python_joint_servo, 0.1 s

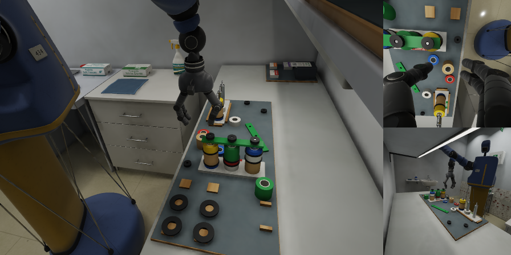R joints 125 39 -133 121 -60 12 9, 657 -243 189, 0 0 -100, -91 41 0, 64, tips 0 -44 176, 15 42 178, -15 42 178. Torso joints 704. Camera 561 -896 600, 9 82 -56, 98 -16 -8
arm.servo_j([2.177, 0.686, -2.324, 2.116, -1.053, 0.217, 0.165])
arm.gripper.move(0.064)
arm.move_thumb(0.000, -0.044, 0.176)
arm.move_index(0.015, 0.042, 0.178)
arm.move_middle(-0.015, 0.042, 0.178)
torso.move(0.704)

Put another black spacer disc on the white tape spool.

arm.servo_j([2.232, 0.781, -2.371, 2.170, -1.084, 0.210, 0.108])
arm.move_thumb(0.000, -0.043, 0.176)
arm.move_middle(-0.015, 0.043, 0.178)
torso.move(0.702)
